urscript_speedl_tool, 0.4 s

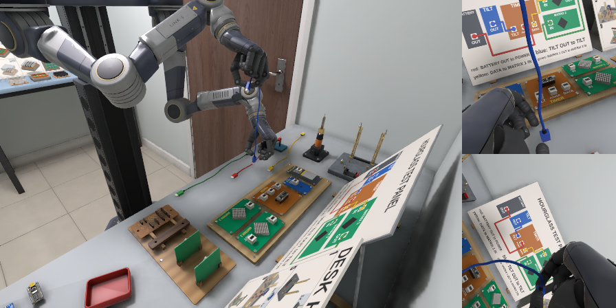R 49 181 603, -4 91 -42, 90 -15 -41, 0, tips 19 35 107, 19 54 108, 6 45 63, -10 44 56, -22 42 50. L 86 434 672, -30 88 -38, -71 7 70, 13, tips 18 -27 107, 17 -67 108, 6 -43 74, -10 -40 66, -21 -39 59. Base. Camera 491, 1 53 85, 100 -1 0

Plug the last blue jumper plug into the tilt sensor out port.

speedl(in_tool([0.000, 0.000, 0.000, 0.00, 0.00, 0.00]), a=5) # right
rq_move(255) # right
set_thumb([0.000, 0.000, 0.000]) # right
set_index([0.000, 0.000, 0.000]) # right
set_middle([0.000, 0.000, 0.000]) # right
set_ring([0.000, 0.000, 0.000]) # right
set_little([0.000, 0.000, 0.000]) # right
speedl(in_tool([0.009, 0.000, 0.010, 0.00, 0.00, 0.00]), a=5) # left
rq_move(220) # left
set_thumb([0.000, 0.000, 0.000]) # left
set_index([0.000, 0.000, 0.000]) # left
set_middle([0.000, 0.000, 0.000]) # left
set_ring([0.000, 0.000, 0.000]) # left
set_little([0.000, 0.000, 0.000]) # left
set_base([0.000, 0.000, 0.000])
